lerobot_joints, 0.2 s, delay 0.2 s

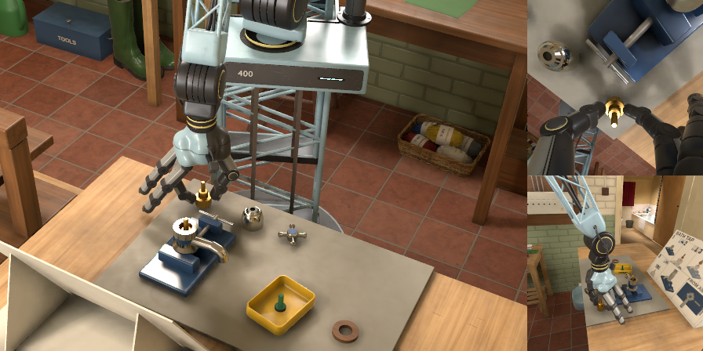R joints 20 23 7 131 -6 26 63, 525 -119 43, 0 0 -100, 31 -95 0, 27, tips 0 -28 175, 30 119 162, 0 23 177, -30 118 163. Torso joints 523. Base. Camera 1825 45 1144, -78 -2 -63, -6 100 4
{"j1.pos": 20.4, "j2.pos": 23.5, "j3.pos": 6.8, "j4.pos": 130.6, "j5.pos": -5.6, "j6.pos": 26.0, "j7.pos": 63.0, "grip.pos": 18, "thumb_x.pos": 0.0, "thumb_y.pos": -27.5, "thumb_z.pos": 175.0, "index_x.pos": 30.3, "index_y.pos": 118.8, "index_z.pos": 161.8, "middle_x.pos": 0.0, "middle_y.pos": 23.3, "middle_z.pos": 176.7, "ring_x.pos": -30.3, "ring_y.pos": 118.1, "ring_z.pos": 162.6, "t1.pos": 523.2, "forward.pos": 0.0, "left.pos": 0.0, "turn_left.pos": 0.0}

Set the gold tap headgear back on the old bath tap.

{"j1.pos": 21.0, "j2.pos": 22.9, "j3.pos": 7.4, "j4.pos": 130.6, "j5.pos": -5.9, "j6.pos": 26.7, "j7.pos": 61.2, "grip.pos": 8, "thumb_x.pos": 0.0, "thumb_y.pos": -10.8, "thumb_z.pos": 169.3, "index_x.pos": 30.3, "index_y.pos": 107.8, "index_z.pos": 169.4, "middle_x.pos": 0.0, "middle_y.pos": -2.2, "middle_z.pos": 167.2, "ring_x.pos": -30.3, "ring_y.pos": 107.5, "ring_z.pos": 169.8, "t1.pos": 522.8, "forward.pos": -0.2, "left.pos": 0.0, "turn_left.pos": 0.0}
